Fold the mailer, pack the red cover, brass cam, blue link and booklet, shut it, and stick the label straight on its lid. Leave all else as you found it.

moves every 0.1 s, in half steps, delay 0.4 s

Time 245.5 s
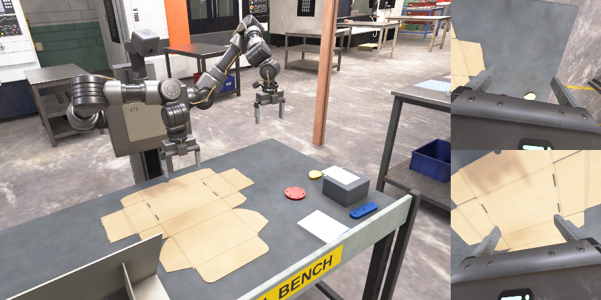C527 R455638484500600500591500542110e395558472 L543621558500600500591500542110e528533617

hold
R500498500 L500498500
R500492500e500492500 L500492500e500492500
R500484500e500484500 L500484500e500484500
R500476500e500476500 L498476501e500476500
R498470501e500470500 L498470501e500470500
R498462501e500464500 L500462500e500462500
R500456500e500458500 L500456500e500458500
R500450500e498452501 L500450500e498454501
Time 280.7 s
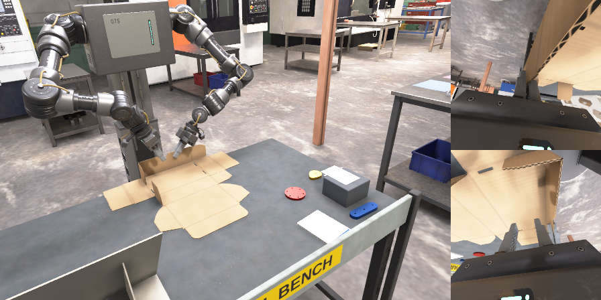C527 R428643523534592520447501585035e352563480 L435655548442573463554499416003e516585618

R528562520
R524558518
R515534510
R503512502500500500465
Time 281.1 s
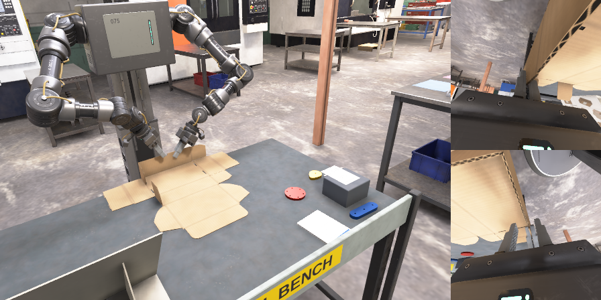C527 R425649541540589525446501584035e349572486 L435655548443573463554499416003e516585618

hold
hold
hold
hold
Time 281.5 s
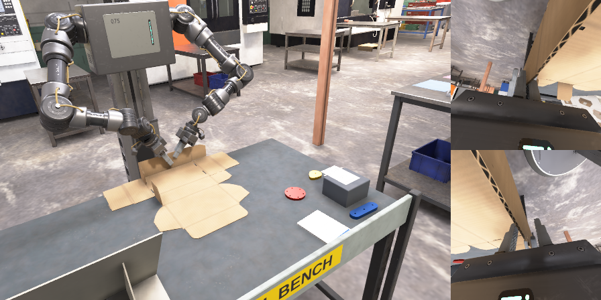C527 R430660544539589525446500584035e353580492 L435655548442573463554500416003e516585617

hold
hold
hold
L499502502500500500517
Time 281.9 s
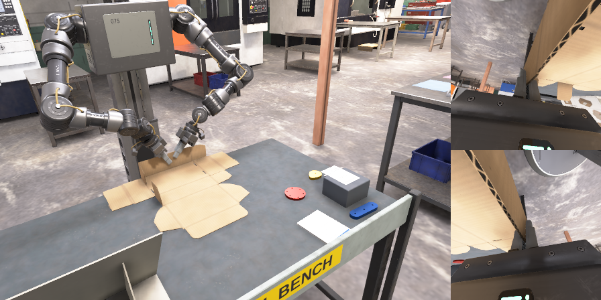C527 R430660544539588525446500584003e353580492 L435655547442573463554500416003e516585617

hold
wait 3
R500500500
L513484506
L534458521501500498500
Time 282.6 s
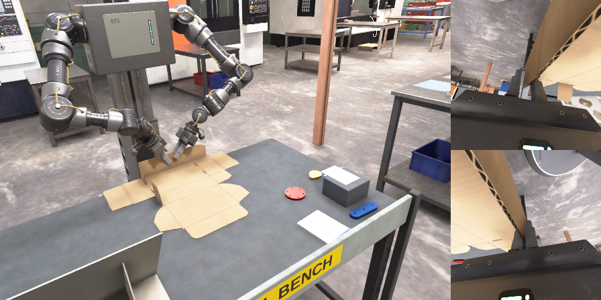C527 R430660544540588525446501584003e353580492 L435655548443573463554500416020e515585618

L549446535504500490480
L550452548508498479500
L547470560515498465500
L544484573520496449500
L541498571522496443500e498476409
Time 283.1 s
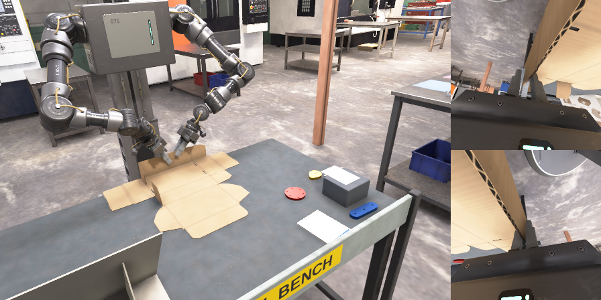C527 R430660544539588525446501584003e353580492 L438651550443573463554500416020e519583620

L537510561520496446500e478480375
L534530540515496457500e469492395
L525556520509498475500e473516464
L522570507505500489500
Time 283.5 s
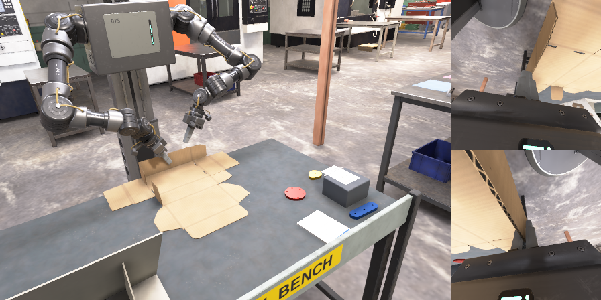C527 R430660544540588524446501584003e353580492 L448644563464588470555495417000e525574619

L525566497
L536546480
L547522463
L543504447
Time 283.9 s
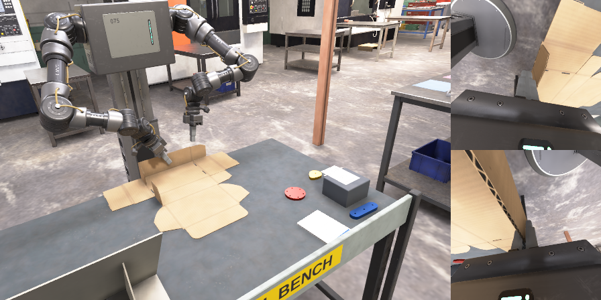C527 R430660544539588525446501584003e353579492 L455648571491597479555487417000e521573603

L529498435
L509498430
L490498430e476496437
L470500436e466502431
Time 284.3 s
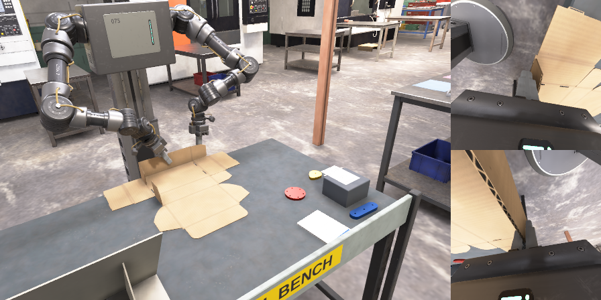C527 R430660544540589524446501584003e353580492 L463660568493598480554487417000e522575610

L454500445
L442498461
L436498478
L436500493
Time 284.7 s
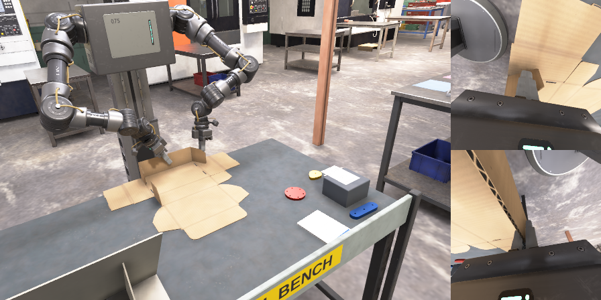C527 R430660544540588524447501585003e353580492 L465660554493598480554487417000e520573601

L445500505
L463500510
L484500506
hold
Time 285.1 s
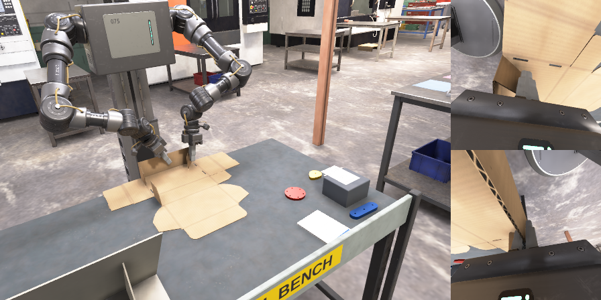C527 R430660544540589524447501585003e353580492 L456660545493598480554487417000e511576589

hold
hold
L511468498
L523436493
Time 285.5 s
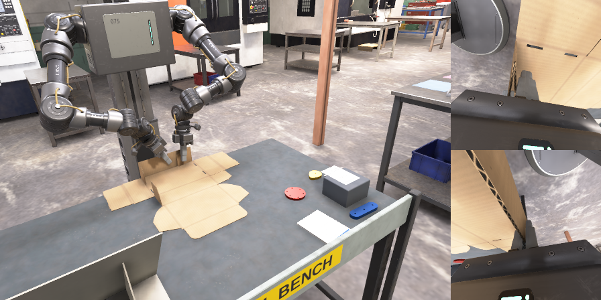C527 R430660544540588524446501584003e353580492 L446660546493598480554487417000e506579586

L541430491498500503500
L556444493494500510500
L580462496490502520500
L598480495485502528500e592466632
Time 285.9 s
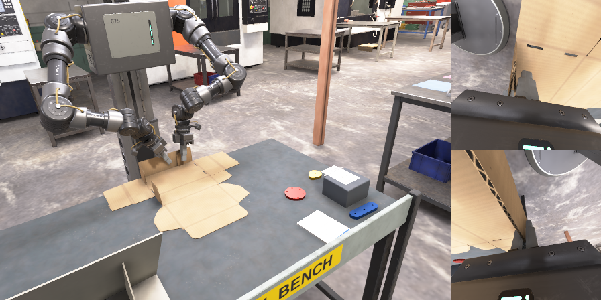C527 R430660544540588525446501584003e353580492 L446658546493598480554487417000e507578585

L604494492481502530500
R501498503 L607504485478502531500
R500496500 L601520471479502529500
R498494499 L597532462480502528500
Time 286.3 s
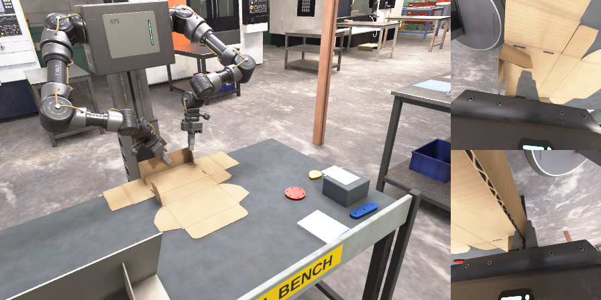C527 R430660544540588525446501584003e353580492 L458645544486596476555487417000e520570594

R498492499 L594544456481502526500
R500488500 L590550455481502523500
R500476500 L572548461483500520500
R500462500e506478483 L551546471489500514500
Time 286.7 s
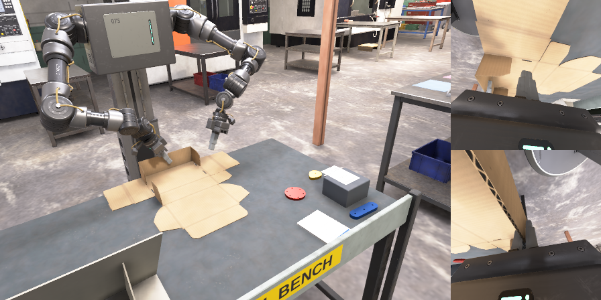C527 R430660544540588524446501584003e353579492 L480646541465587464556489418000e531565617

R500444500e512468477 L523544482495500508500
R498434499e513464475 L503538488
R500442500e514466478 L486532491
R501458503 L475522487
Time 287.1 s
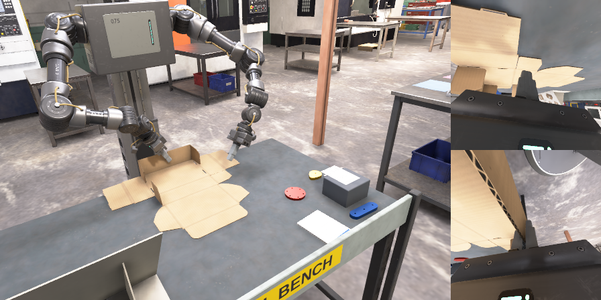C527 R430658544540589525446501584003e353578491 L497655533452575455557488419000e529569616

R501476503 L465512478
R500498500 L461502475
R500528500 L471502482
R502554501 L484504492
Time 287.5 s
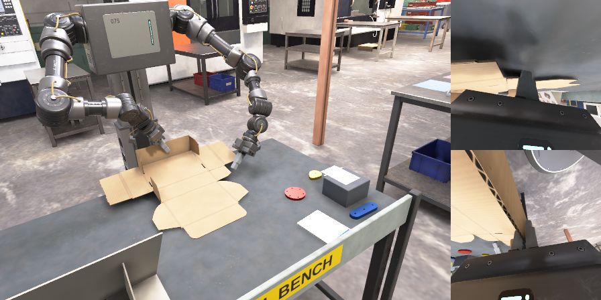C527 R430646544540588524447501585003e356571486 L501663529447570453557488419000e524573609

R502570504 L490504496
R501568503501498498500
R499554502 L490490496
R500538500 L488476493
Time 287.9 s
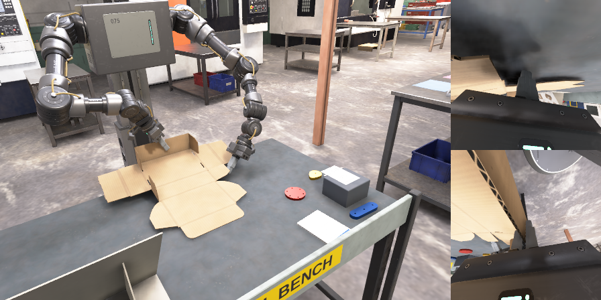C527 R430644544539589524447500585003e357571486 L494666524448571452558488419000e521576606

R500520500 L480460487502500497500
L473454483505500492500
L465458478511500486500e511474479
L459466472516500482500e503474457
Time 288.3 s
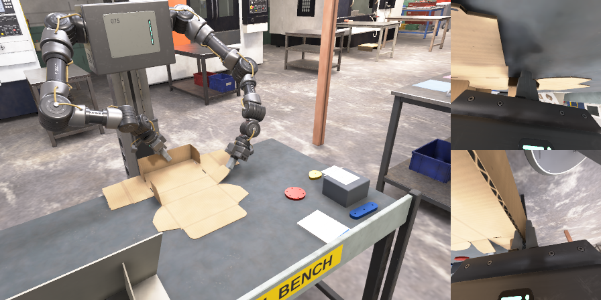C527 R430656544540588525447500585003e353579491 L492666524448571453557488419000e520576606

L453478470519500481500e490480441
L451492469519500481500
L451506469520500480500
L454518471520500480500
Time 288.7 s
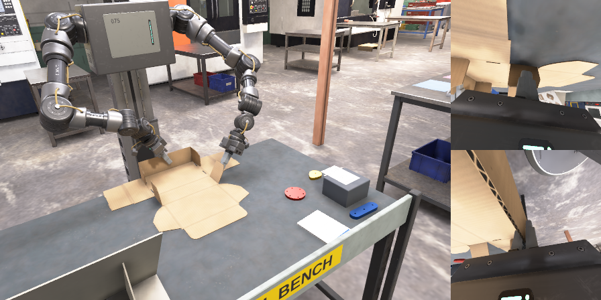C527 R430660544540588525447501585003e352580492 L487657520452576456557488419000e523572605

L456530472518500478500
L463540476518500478500
L473544483516500482500
L483542489514500485500
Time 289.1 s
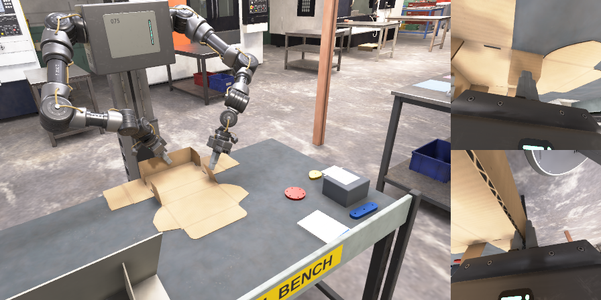C527 R430660544540588525447501585003e352580492 L477655514464587467556492417000e518569591

L493526496508500491500
hold
hold
hold
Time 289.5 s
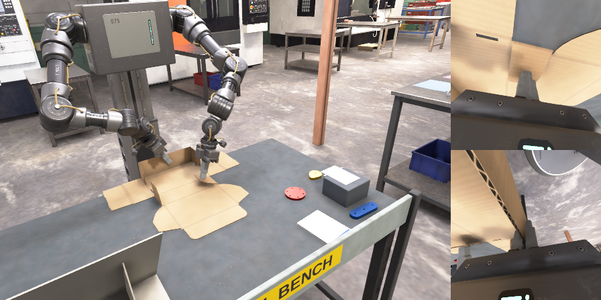C527 R430660544540588525447501585003e352580492 L469663509477595479555494416000e505570575

hold
L503474502503500499540
L507446504504500498540
L510426506506500494540
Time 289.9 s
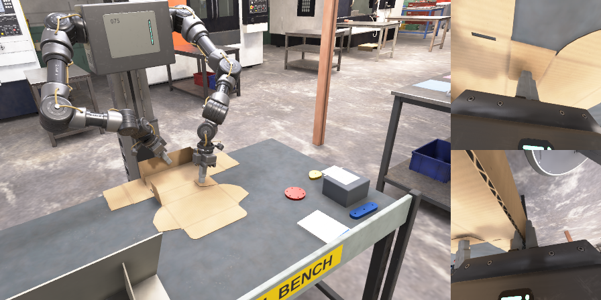C527 R430660544540588524447501585003e352580492 L468665508481597482554495416000e501571572

L512424510509500494540
L517436511510500492540
L520452513511500490540
L525472516511500490540
